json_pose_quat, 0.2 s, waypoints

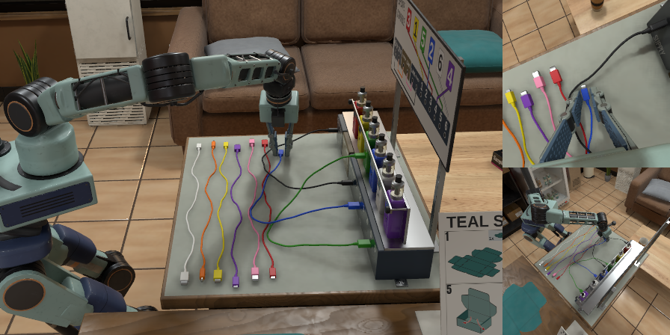R 611 -81 804, 18 23 -96, 81 -59 1, 20. Base. Camera -139 -1312 1623, 40 75 -52, 87 -49 -3
{"arm": {"position": [0.611, -0.081, 0.804], "rotation": [0.064, -0.881, -0.449, -0.133], "gripper": 0.020}, "base": [0.000, 0.000, 0.000]}

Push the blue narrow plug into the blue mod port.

{"arm": {"position": [0.610, -0.084, 0.802], "rotation": [0.096, -0.870, -0.442, -0.194], "gripper": 0.000}}
